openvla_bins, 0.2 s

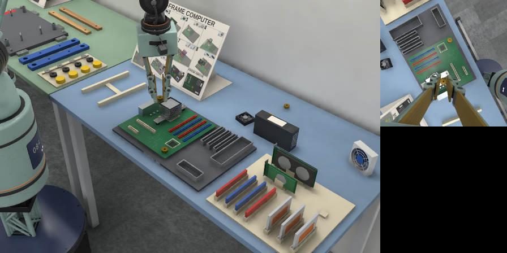R -101 -108 1483, 1 80 61, -99 10 -12, 19. Base. Camera 1744, 1 -79 -61

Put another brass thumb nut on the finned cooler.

120 143 141 130 125 125 0 128 128 128
